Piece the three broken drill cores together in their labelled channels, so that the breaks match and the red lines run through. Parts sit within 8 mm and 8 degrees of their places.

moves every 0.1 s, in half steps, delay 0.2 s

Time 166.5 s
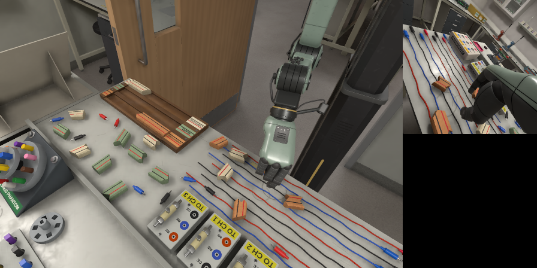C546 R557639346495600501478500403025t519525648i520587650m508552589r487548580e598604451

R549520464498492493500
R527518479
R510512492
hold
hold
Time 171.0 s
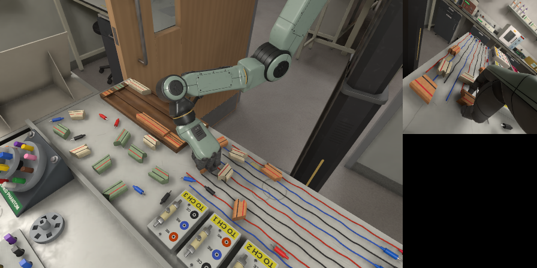C546 R510654367500600500569500428020t519528648i520582649m509554576r487552567e561597426

Ri500502500m500499506r500498505
Ri500502500m500499507r500496508
Rm499500507r500498509
Rm499500507r500499507
Rm500498505
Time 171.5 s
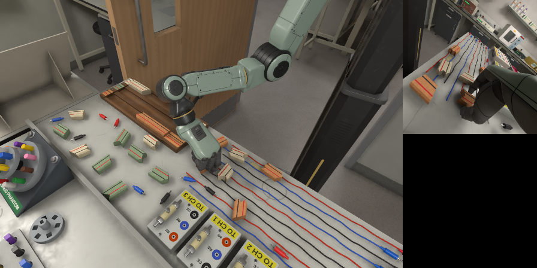C546 R510655367500600500569500428025t519525648i520586650m508553582r487549573e561597426

Rm500499504r500500503
Rm500500502
R501490501m500501502r500500501
R501476501
R503460503500508500500
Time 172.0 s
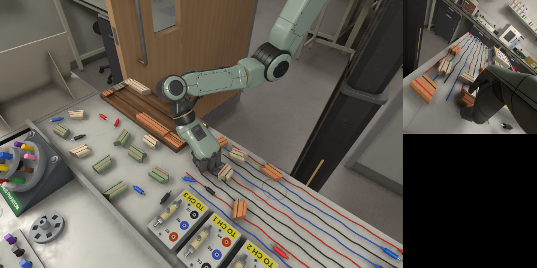C546 R510654367500600500569500428025t519525648i520587650m508552588r487549580e561597426

R504448504500518500500i500501500
R506462508500526500500
R506484508500532500500
R505498507500544500500
R501500501500560500500
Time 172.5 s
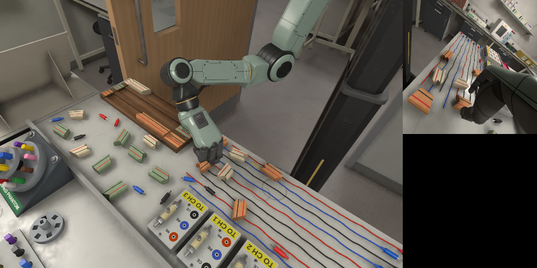C546 R511644369500600500557500418026t519525648i520588650m508553590r487549580e564598428

R500500500500572500500
R501500501500578500500
R501500501499578501500
R501500499499574501500
R501502499499570501500
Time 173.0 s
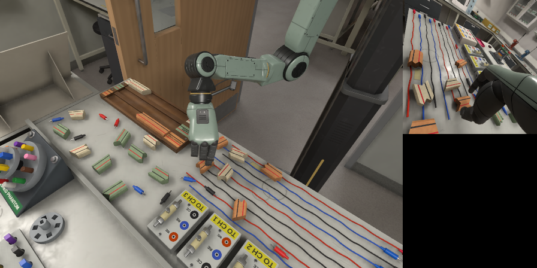C546 R511644369501600501498501400026t519525648i520588650m508553590r487549580e580603436

R500502500500564503500
R500500500501560501500
R500500500500556500500
R500500500499556501500
R500500500500556503500
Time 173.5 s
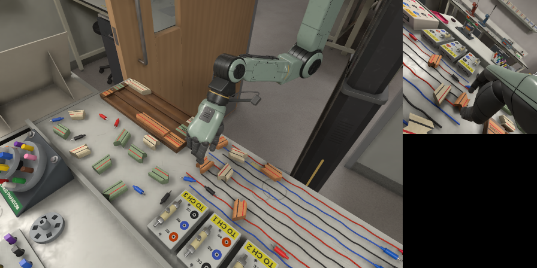C546 R511644369501600500439501421026t519525648i520588650m508553590r487549580e594604443

R501500499501556501500
R501502499500556500500
R500502500500556500500
R500500500500558500500
R500500500500560500500
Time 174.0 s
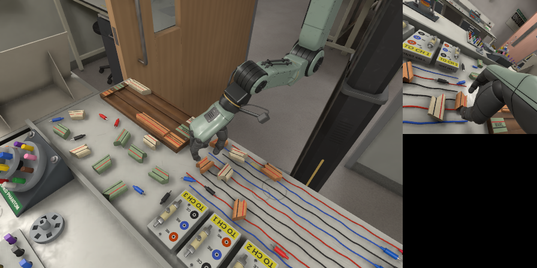C546 R511644369500600500407500463026t519525648i520588650m508553590r487549580e597604445

R499500499501564499500
R500500497501570499500
R500500497501574499500
R500500500501576499500
R500500500501574499500
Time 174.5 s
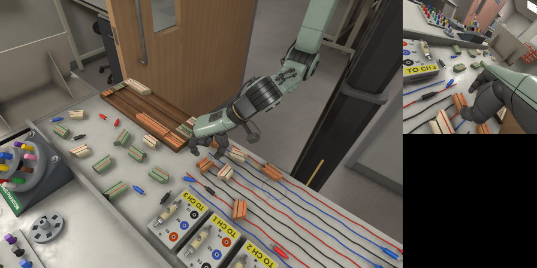C546 R511644369500600499403500525026t519525648i520588650m508553590r487549580e590604438

R500500500501558499500
R500500500501540499500
R500500500501522499500
R500500500501508499500
hold
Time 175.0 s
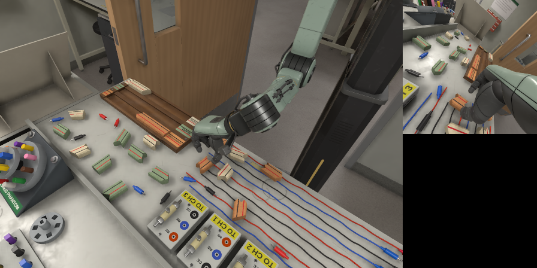C546 R511644369499600500430500571026t519525648i520588650m508553590r487549580e582601423

hold
R499516499
R496532496
R494540495
R494538495t500501500
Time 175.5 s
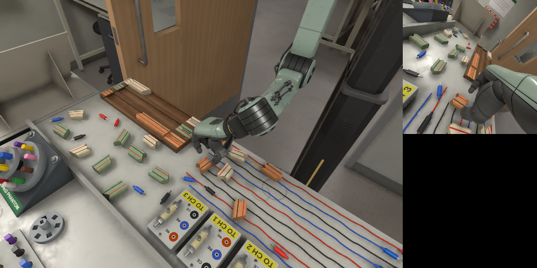C546 R511647369500600500431500572026t519525648i520588650m508553590r487549580e581601422

R496528496t500504500i500497500
R499516499
R500506500t500504500i500497500
R500502500500498500500t500503500i500497500
Rt500503500i500497500
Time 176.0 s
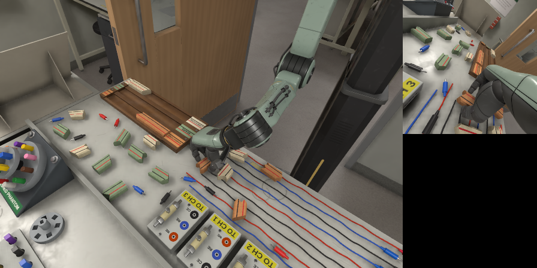C546 R510654368500600500431500572021t520529648i520585650m508553590r487549580e580601421

Rt500503500i500496500
Rt500498500i500499500
Rt500504499i500495499m500500499r500500499
Rt501511498i501490498m500499496r500500496
Rt501516496i502485496
Rm500500496r500500496
Rt501516496i502485496m500500496r500500497
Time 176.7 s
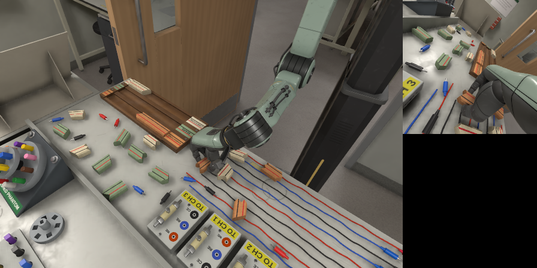C546 R509654368500600500430500571017t520531648i520582650m508552588r487549578e580601421

Rm500500496r500500497
R500496500m500500496r500500497
R499484501m500500496r500501497
R495470506500496500500
R480460519500484500500m500500497r500501497
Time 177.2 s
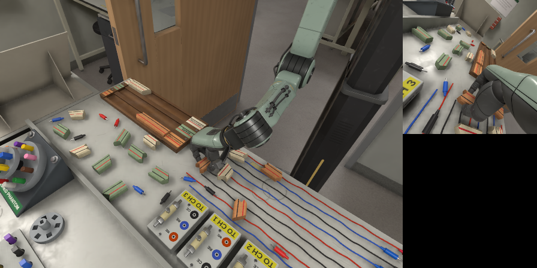C546 R510654368500600500430500571015t519532648i520581649m508552581r487549573e580601421

R462458536500472500500
R452466543500466500500m500501498r500501498
R450476546500464500500
R450482546500464500500m500502499r500502499
R450486546500464503500
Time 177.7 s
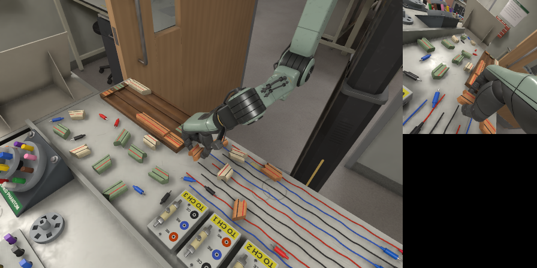C546 R502645374500600500418500557015t519532648i520581649m508552577r487550569e582602427

R448490545500462503500
R450492546499462501500
R450492546499464501500
R450494546500464503500
R448494545500464503500
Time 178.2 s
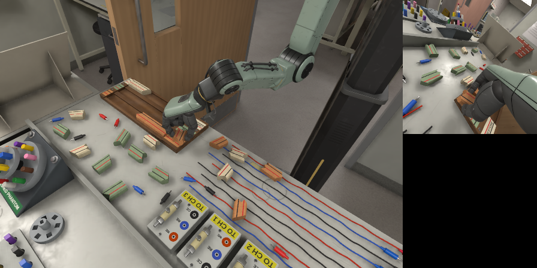C546 R488641387501600500403501525016t519532648i520581649m508554576r487552568e584603435

R448496545500464500500
R450496546500464500500
R450498546500462503500
R450498546500462503500
R450500546500464500500
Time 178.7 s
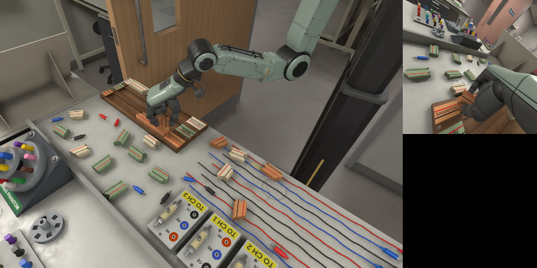C546 R474640400501600500401501490016t519532648i520581649m508554576r487552568e581603438

R450500546500464500500
R448502545500464500500
R448504545500462500500
R450504546501462501500
R451506545501464501500
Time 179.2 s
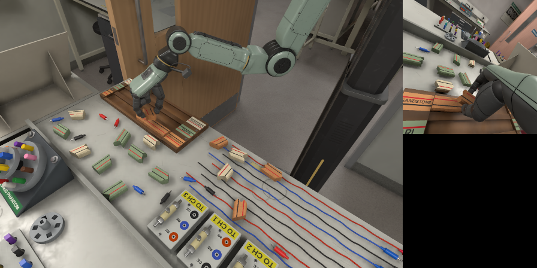C546 R460640413501600500410500455016t519532648i520581649m508554576r487552568e568600440

R454508542500466500500
R461512537499472501500
R469514528499478501500
R482512516500486500500
R493506507
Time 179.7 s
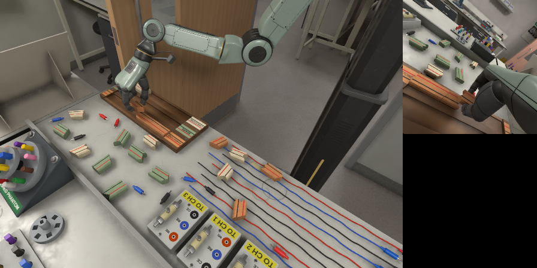C546 R447643424500600500430500429016t519532648i520581649m508554576r487552568e550594445

hold
R501500499501500501500
hold
hold
R500508503501502501500
